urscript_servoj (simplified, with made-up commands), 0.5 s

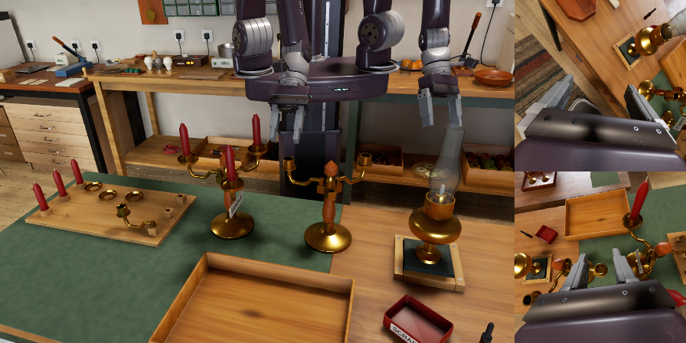R joints -30 0 47 117 -123 35 -20, 433 -96 267, 71 -15 -69, -20 -98 1, 45. L joints 44 -10 49 135 -46 -29 -147, 300 314 235, 55 5 -83, 43 -87 24, 94. Torso joints 862. Base. Camera 1247 -93 633, -87 -8 -49, -6 100 -5
right: servoj([-0.5277, -0.0039, 0.8224, 2.0347, -2.1488, 0.6188, -0.3471])
right: rq_move(134)
left: servoj([0.7700, -0.1824, 0.8633, 2.3497, -0.8086, -0.5069, -2.5583])
left: rq_move(0)
set_torso([0.862])
set_base([0.000, 0.000, 0.0000])

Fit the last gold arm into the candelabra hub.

right: servoj([-0.1279, -0.0195, 0.5110, 2.1253, -2.0612, 0.2295, -0.8210])
right: rq_move(114)
left: servoj([0.7711, -0.1834, 0.8627, 2.3509, -0.8090, -0.5068, -2.5583])
set_base([0.000, 0.000, -0.0001])
